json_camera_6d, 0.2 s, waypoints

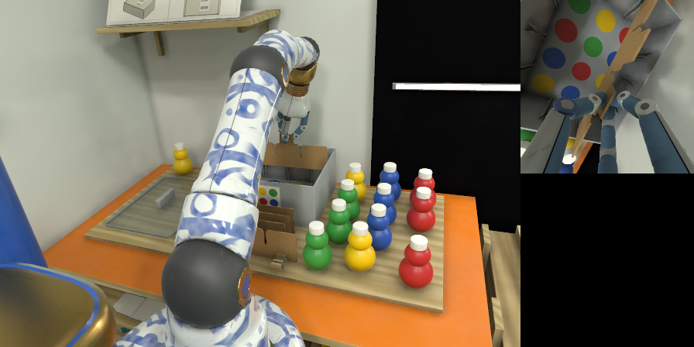R 74 -100 1098, -11 74 67, 37 -59 71, 0, tips 0 -8 146, 5 5 146, -5 5 145. Base. Camera 617, -9 -89 -45
{"arm": {"position": [0.074, -0.100, 1.098], "rotation": [-0.920, -0.332, 0.207, 0.374, -0.591, 0.714], "gripper": 0.000, "thumb": [0.000, -0.008, 0.146], "index": [0.005, 0.005, 0.146], "middle": [-0.005, 0.005, 0.145]}, "base": [0.000, 0.000, 0.000]}

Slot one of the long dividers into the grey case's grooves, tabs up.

{"arm": {"position": [0.084, -0.061, 1.132], "rotation": [-0.909, -0.347, 0.229, 0.387, -0.505, 0.772], "gripper": 0.019, "thumb": [0.000, 0.012, 0.134], "index": [-0.016, -0.011, 0.128], "middle": [0.018, -0.010, 0.126]}, "base": [0.000, 0.000, 0.001]}
